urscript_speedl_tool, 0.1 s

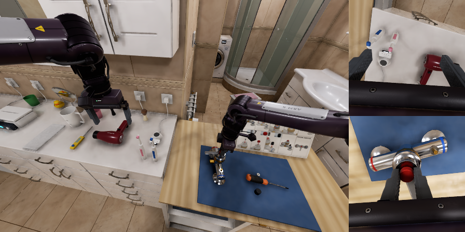R 244 567 371, 0 100 0, -23 0 -97, 22. L -227 329 344, 0 100 0, -100 0 0, 110. Base. Camera 730, 0 66 75, 100 0 0

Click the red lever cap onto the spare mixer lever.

speedl(in_tool([0.001, 0.000, 0.021, 0.00, 0.00, 0.00]), a=5) # right
rq_move(255) # right
speedl(in_tool([0.000, 0.000, 0.000, 0.00, 0.00, 0.00]), a=5) # left
rq_move(0) # left
set_base([0.000, 0.000, 0.00])
